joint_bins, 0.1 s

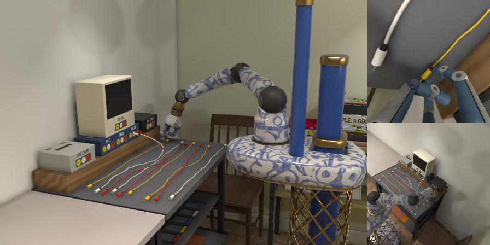R joints -121 -75 -120 80 -72 44 8, 647 -226 14, 36 4 -93, 93 10 36, 26, tips 0 29 102, 15 9 146, -15 9 146. Torso joints 544. Base. Camera -211 1549 608, 38 -89 -25, -92 -39 -2

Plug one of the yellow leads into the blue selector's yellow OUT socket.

133 129 130 133 132 129 113 47 128 128 128 128 128 128 128 128 128 128 128 128 128
